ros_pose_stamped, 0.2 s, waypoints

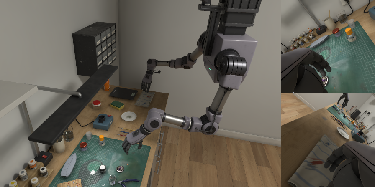R 412 -463 48, 4 3 -100, 27 96 4, 40, tips 15 19 124, 23 74 126, 5 75 125, -13 75 122, -34 75 110. L 499 299 103, 0 0 -100, -98 -18 0, 55, tips 15 -11 124, 24 -82 125, 5 -82 126, -14 -82 122, -36 -83 109. Base. Camera 461 1143 960, 1 -86 -51, -100 -3 4
right_pose: {position: {x: 0.4120, y: -0.4626, z: 0.0480}, orientation: {x: 0.137, y: 0.990, z: 0.017, w: 0.016}}
right_gripper: {position: 0.0400}
right_thumb: {thumb_x: 0.0151, thumb_y: 0.0193, thumb_z: 0.1241}
right_index: {index_x: 0.0229, index_y: 0.0741, index_z: 0.1255}
right_middle: {middle_x: 0.0050, middle_y: 0.0746, middle_z: 0.1253}
right_ring: {ring_x: -0.0132, ring_y: 0.0746, ring_z: 0.1219}
right_little: {little_x: -0.0340, little_y: 0.0753, little_z: 0.1097}
left_pose: {position: {x: 0.4994, y: 0.2994, z: 0.1029}, orientation: {x: -0.767, y: 0.642, z: -0.002, w: 0.000}}
left_gripper: {position: 0.0554}
left_thumb: {thumb_x: 0.0147, thumb_y: -0.0114, thumb_z: 0.1244}
left_index: {index_x: 0.0236, index_y: -0.0816, index_z: 0.1252}
left_middle: {middle_x: 0.0050, middle_y: -0.0819, middle_z: 0.1256}
left_ring: {ring_x: -0.0139, ring_y: -0.0820, ring_z: 0.1218}
left_little: {little_x: -0.0355, little_y: -0.0826, little_z: 0.1091}
base: {forward: 0.0000, left: 0.0000, turn_left: 0.000}

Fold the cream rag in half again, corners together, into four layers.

right_pose: {position: {x: 0.4115, y: -0.4635, z: 0.0410}, orientation: {x: 0.132, y: 0.991, z: 0.015, w: 0.020}}
right_gripper: {position: 0.0407}
right_thumb: {thumb_x: 0.0152, thumb_y: 0.0190, thumb_z: 0.1242}
right_index: {index_x: 0.0231, index_y: 0.0743, index_z: 0.1257}
right_middle: {middle_x: 0.0050, middle_y: 0.0746, middle_z: 0.1255}
right_ring: {ring_x: -0.0137, ring_y: 0.0744, ring_z: 0.1219}
right_little: {little_x: -0.0342, little_y: 0.0751, little_z: 0.1097}
left_pose: {position: {x: 0.4992, y: 0.2993, z: 0.1029}, orientation: {x: -0.767, y: 0.642, z: -0.002, w: 0.000}}
left_thumb: {thumb_x: 0.0148, thumb_y: -0.0120, thumb_z: 0.1244}
left_index: {index_x: 0.0237, index_y: -0.0810, index_z: 0.1252}
left_middle: {middle_x: 0.0050, middle_y: -0.0820, middle_z: 0.1256}
left_ring: {ring_x: -0.0140, ring_y: -0.0813, ring_z: 0.1218}
left_little: {little_x: -0.0357, little_y: -0.0828, little_z: 0.1091}
base: {forward: -0.0001, left: -0.0002, turn_left: 0.000}
